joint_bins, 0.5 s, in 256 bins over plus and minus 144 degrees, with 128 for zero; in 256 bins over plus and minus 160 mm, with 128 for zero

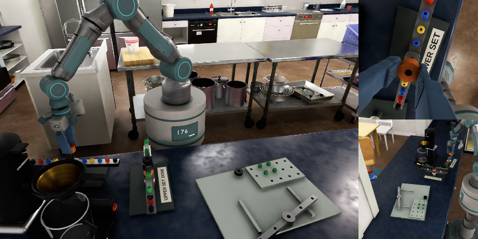R joints 67 36 99 0 45 -138, 253 -525 146, 0 0 -100, -95 33 -1, 33. Torso joints 316. Base. Camera 1120 -377 720, -81 29 -52, 34 94 -1

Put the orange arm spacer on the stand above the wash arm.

128 129 128 128 128 128 67 128 128 128 128
